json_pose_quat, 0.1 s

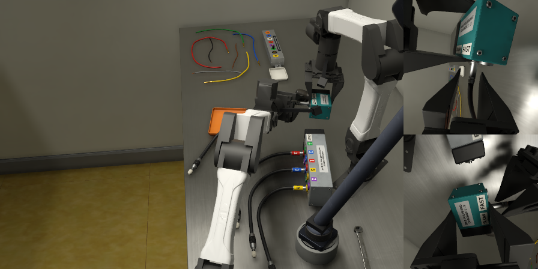R 255 -368 128, 3 5 -100, 80 60 5, 60. L 312 -343 107, 24 -91 -34, -17 31 -94, 36. Camera -371 681 969, 58 -52 -63, -70 -71 -6
{"right": {"position": [0.255, -0.368, 0.128], "rotation": [0.003, 0.445, 0.895, 0.029], "gripper": 0.060}, "left": {"position": [0.312, -0.343, 0.107], "rotation": [0.050, -0.141, 0.807, -0.571], "gripper": 0.036}}

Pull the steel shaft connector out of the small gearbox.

{"right": {"gripper": 0.049}, "left": {"position": [0.313, -0.346, 0.106]}}
